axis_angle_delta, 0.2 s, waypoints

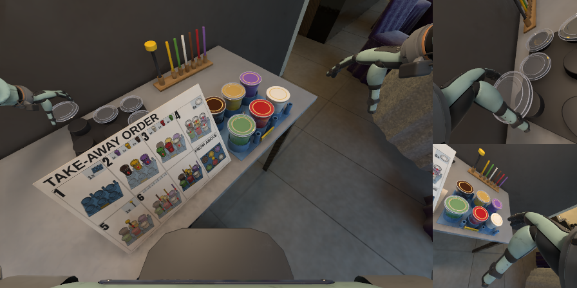R 420 -288 327, 0 0 -100, 97 25 0, 81, tips 9 -24 96, 19 102 98, 3 101 103. L 564 561 113, 1 0 -100, -100 10 -1, 81, tips 16 17 101, 19 -92 101, 4 -102 98. Base. Head 0 52. Camera 109 1 584, 56 0 -83, 0 -100 0

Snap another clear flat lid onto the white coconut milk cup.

right position: -0.1 0.0 0.0; rotation: 0.60 -0.80 0.04 0.1; thumb: 0.0 0.0 0.0; middle: 0.0 0.0 0.0
left position: 0.0 0.0 0.0; thumb: 0.0 -0.7 0.3; index: 0.0 0.6 0.3; middle: 0.0 0.0 0.0
base: 0.1 -0.1 0.0
